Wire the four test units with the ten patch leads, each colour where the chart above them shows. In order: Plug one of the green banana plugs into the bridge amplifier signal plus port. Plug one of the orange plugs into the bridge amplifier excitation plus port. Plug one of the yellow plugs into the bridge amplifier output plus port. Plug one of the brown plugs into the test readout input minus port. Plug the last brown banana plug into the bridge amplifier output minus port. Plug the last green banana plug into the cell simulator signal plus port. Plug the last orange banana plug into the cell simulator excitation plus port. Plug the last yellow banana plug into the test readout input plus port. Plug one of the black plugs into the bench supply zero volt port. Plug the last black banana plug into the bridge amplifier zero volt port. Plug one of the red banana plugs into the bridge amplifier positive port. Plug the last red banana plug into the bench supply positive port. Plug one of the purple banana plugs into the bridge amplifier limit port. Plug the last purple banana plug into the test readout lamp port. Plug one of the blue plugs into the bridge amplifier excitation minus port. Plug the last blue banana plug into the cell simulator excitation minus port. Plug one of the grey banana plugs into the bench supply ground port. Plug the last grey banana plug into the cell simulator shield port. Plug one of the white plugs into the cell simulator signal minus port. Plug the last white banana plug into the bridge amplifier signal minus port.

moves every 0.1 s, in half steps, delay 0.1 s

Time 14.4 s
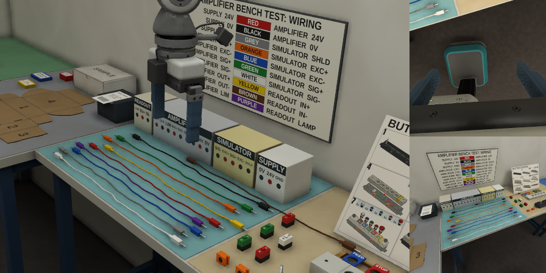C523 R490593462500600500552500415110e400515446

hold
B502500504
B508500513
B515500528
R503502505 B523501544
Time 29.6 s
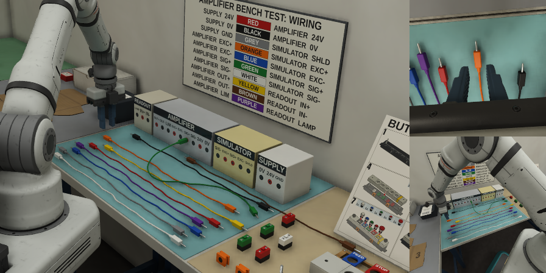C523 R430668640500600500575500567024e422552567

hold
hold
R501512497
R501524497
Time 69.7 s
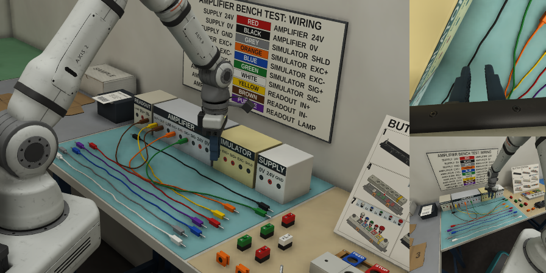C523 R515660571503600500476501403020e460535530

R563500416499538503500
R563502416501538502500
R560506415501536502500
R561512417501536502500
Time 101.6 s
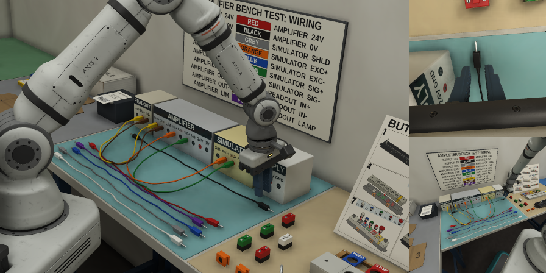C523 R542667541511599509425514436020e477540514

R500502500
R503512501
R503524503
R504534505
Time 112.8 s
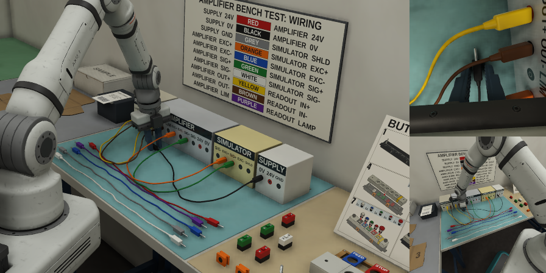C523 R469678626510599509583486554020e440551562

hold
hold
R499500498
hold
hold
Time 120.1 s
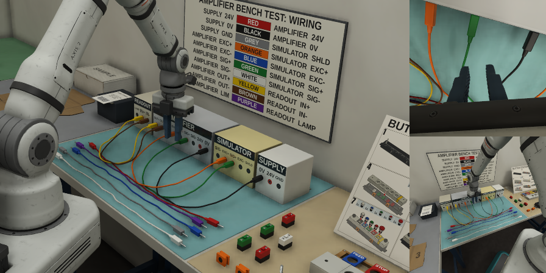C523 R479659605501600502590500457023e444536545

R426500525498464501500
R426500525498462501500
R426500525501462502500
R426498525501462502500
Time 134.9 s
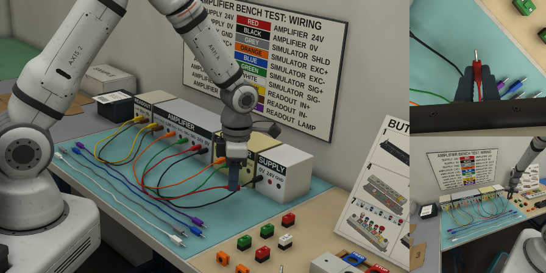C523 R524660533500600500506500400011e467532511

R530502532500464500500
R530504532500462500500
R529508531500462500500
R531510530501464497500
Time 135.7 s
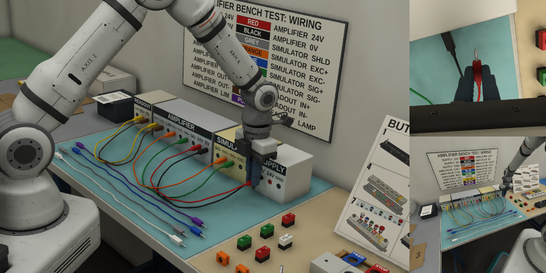C523 R537664546500600500558500419011e477542518

R515518513500486500500
R508510507
hold
R500500500
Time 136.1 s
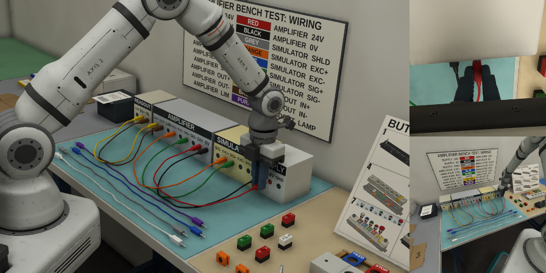C523 R540668549500600500566500425011e479544520

hold
hold
R503498503
R505498506
R509498511
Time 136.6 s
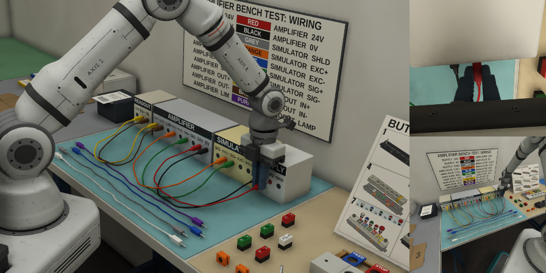C523 R541667549500600500566500424011e479544520

R512498512
R515500513
R517500514
R521500517
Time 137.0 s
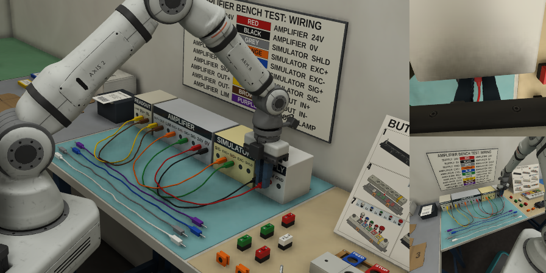C523 R544667552500600500566500424011e481547522

R523500520
R522500519
hold
R508500507
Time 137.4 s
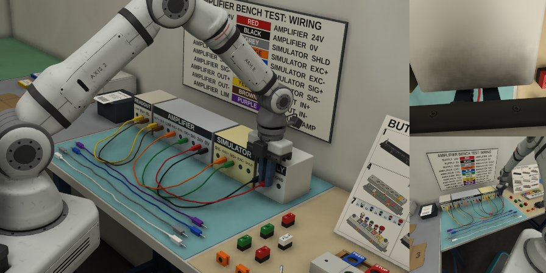C523 R545667553499600499566500425011e482549523

R500500500
R499500498
hold
hold
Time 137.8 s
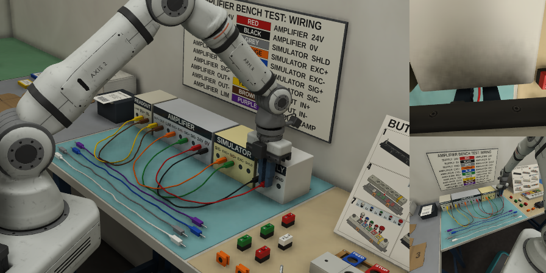C523 R545667553500600500566500425011e481548522

R497498499500500500510
R497498499500500500509
hold
R499500498
hold
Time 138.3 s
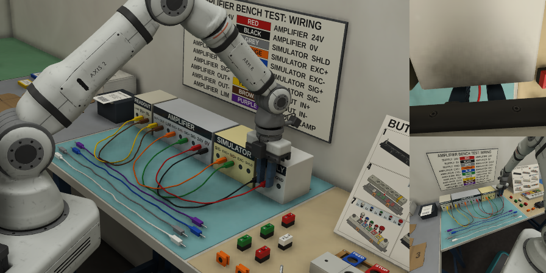C523 R545667553500600500566500425020e481547522

hold
hold
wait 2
R496484495
R487468495500498500500
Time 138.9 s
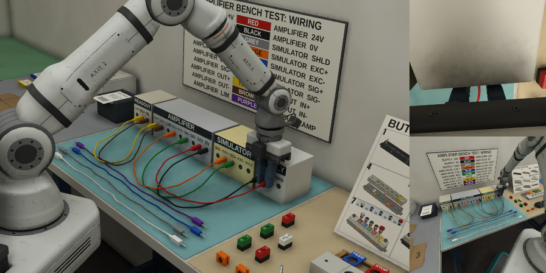C523 R544666552500600500566500425020e480546521

R461462507500490500500
R436466523500482500504
R416478537500474500500
R407492547500470500500
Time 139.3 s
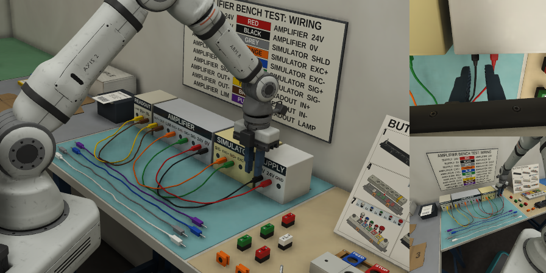C523 R535660556501600500572500431020e474541521

R404500550500468500500
R405500552499468503500
R405498552501468502500
R404500550500466500500
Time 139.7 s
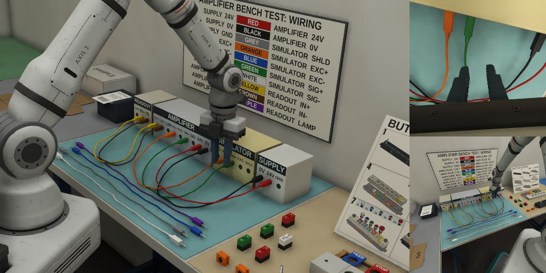C523 R514659567500600500587500451024e463535526

R404500550500468500500
R405500552501468502500
R407500551501468502500
R407500551500468500500
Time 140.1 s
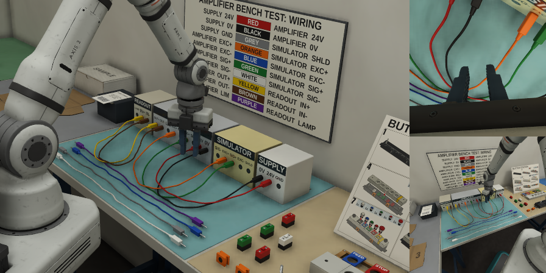C523 R491659580501600500597500476024e450531532

R405500552500468500500
R404500550501468502500
R405498552501468502500
R405498552501468502500
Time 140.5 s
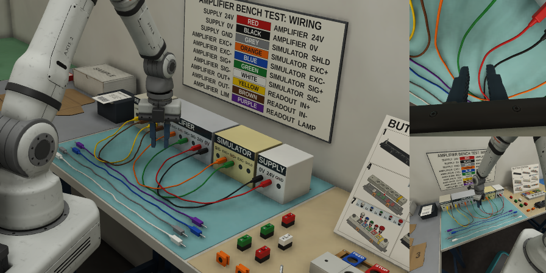C523 R470659592501600500600499501024e440530538

R405500552500468500500
R407500551500468500500
R407500551501468502500
R405500552501468502500
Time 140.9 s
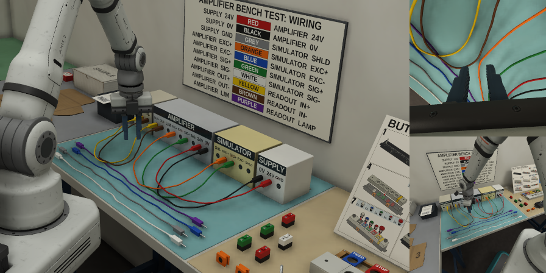C523 R449659604501600500597499525024e430531544

R405500552501468502500
R405502552500468500500
R407506551500468500500
R409512551501468502500
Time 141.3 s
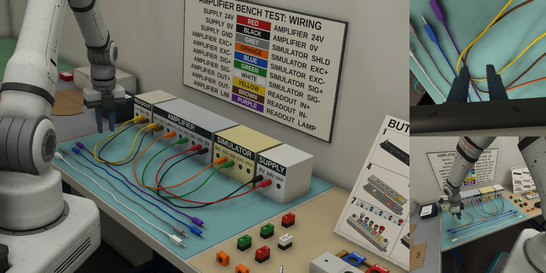C523 R429660616501600500588499548024e420535550

R415522545501470502500
R427532538500474500500
R449530528500482500500
R472522515501490502500
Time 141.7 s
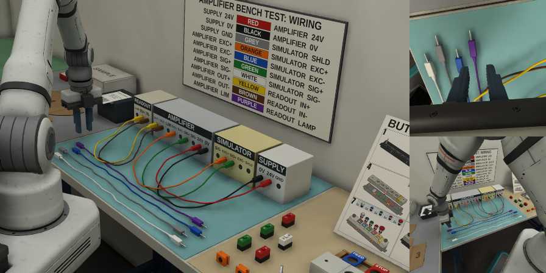C523 R414665624501600500578499563024e414540557

R489512505
hold
hold
hold
hold
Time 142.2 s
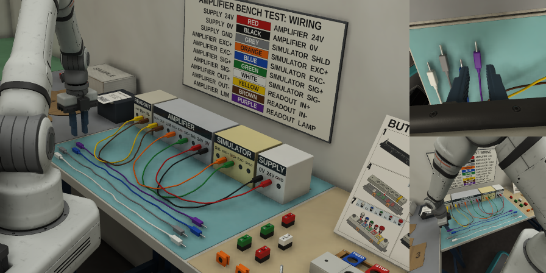C523 R412668625500600500576500565024e412542559

hold
R500512500
R500524500
R500534500
R500538500500498500500
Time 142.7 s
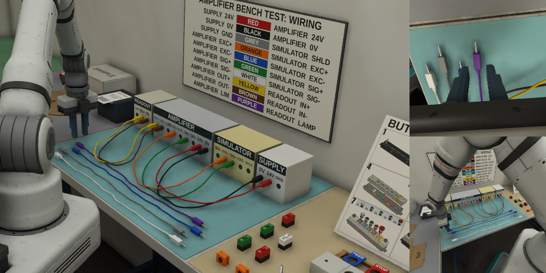C523 R412671625500600500576500565024e412545561

R500534500
R500526500
hold
R500502500
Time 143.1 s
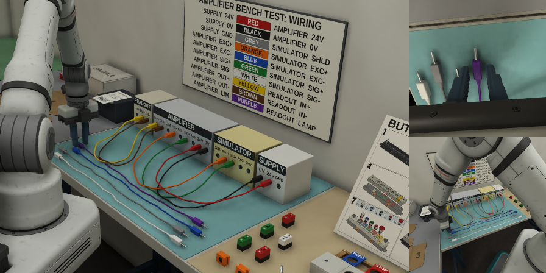C523 R412678625500600500575500566024e412548564

hold
R500500500500500500476
hold
hold
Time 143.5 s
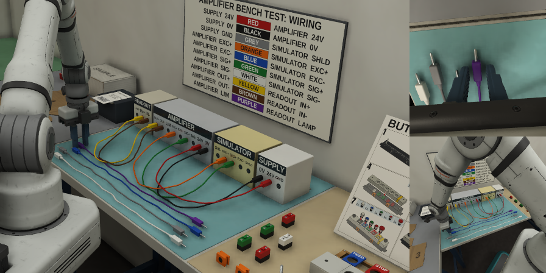C523 R412678625500600500575500566016e412548564

hold
hold
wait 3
R500484500
R500466500500502500500
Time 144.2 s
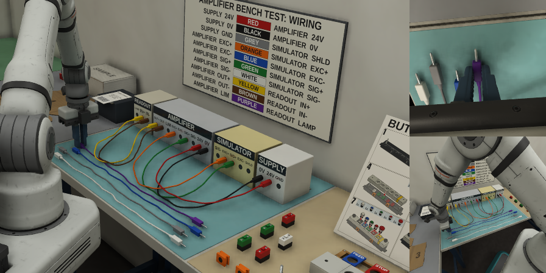C523 R412678625500600500575500566011e412547564

R499446498500512500500
R500438496500524500500
R504438485500532500500
R509446472500536500500
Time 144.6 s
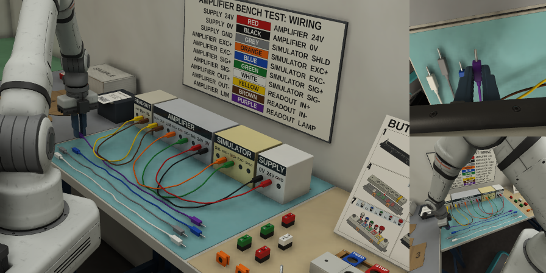C523 R412666625500600501583500556011e412540557

R517466455498536501500
R524484447498538501500
R540496457500538500500
R555500475499538498500
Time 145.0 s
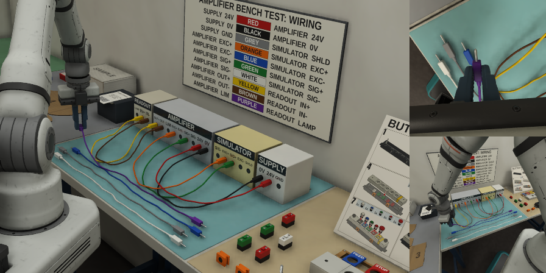C523 R416660615500600500595500530011e415534549

R562500491499538498500
R565500503500536500500
R564500510500536500500
R564500515500538500500
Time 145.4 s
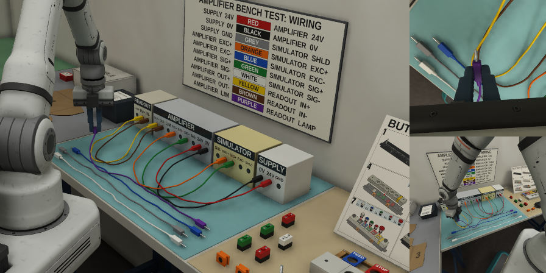C523 R430660613500600500600500502011e422534549

R564500519500538500500
R564498519500538500500
R564498519499536498500
R562498520499536498500
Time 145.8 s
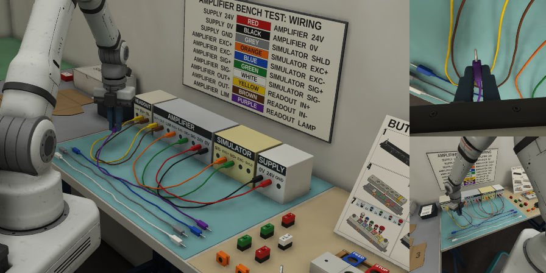C523 R444660617499600500596500473011e429537551

R560500521500538500500
R563504522502538499500
R561508523502538499500
R557512524500536500500
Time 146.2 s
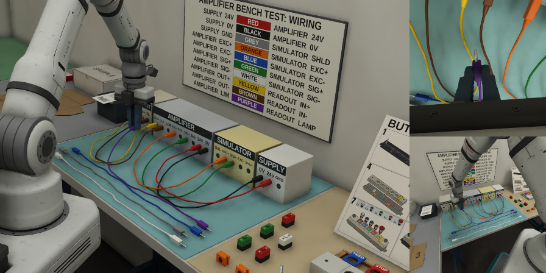C523 R457660622500600500585500447011e436541555

R552520527500536500500
R546530527499536498500
R535530524501526497500
R521522517502512499500
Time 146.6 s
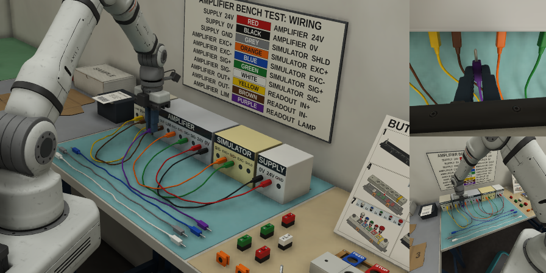C523 R468665627500600499568499427011e442549560

R508510507
hold
R500500500500500500500
hold
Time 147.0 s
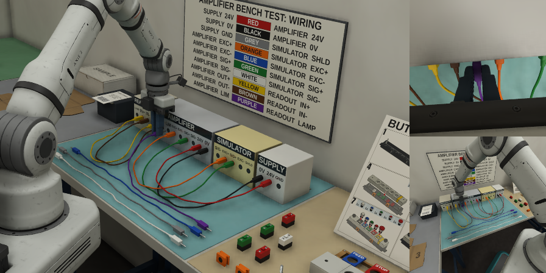C523 R470667629500600500566500425011e442550561

hold
R503500501
R506500504
R510500508
R514500511
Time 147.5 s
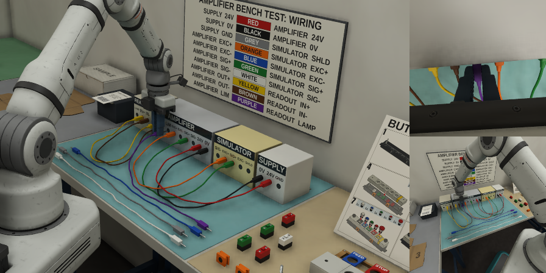C523 R471668629500600500566500425011e443551562

R515498513
R518498516
R522500519
R523500520
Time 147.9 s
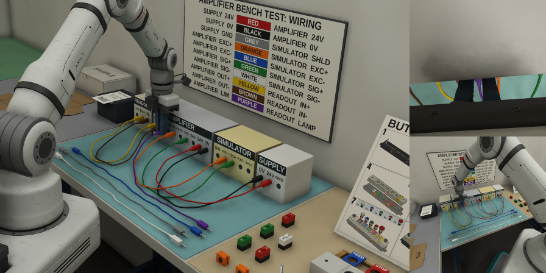C523 R474667632499600499566500425011e445554563

R523500520
hold
R508500507
R500500500
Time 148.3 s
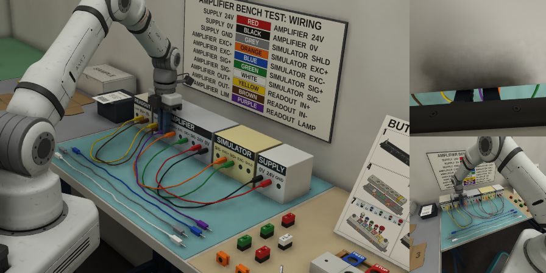C523 R475667633498600498566500425011e446556564

R498500496
hold
hold
R499500498500500500510
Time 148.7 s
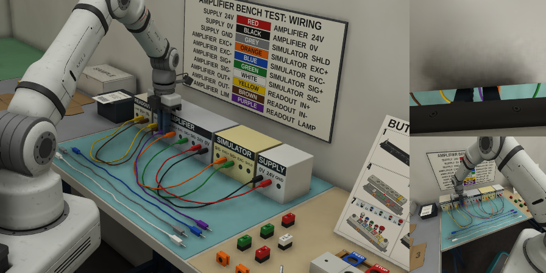C523 R475668633500600500566500425011e445554563

R499500498500500500509
hold
hold
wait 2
R494484496
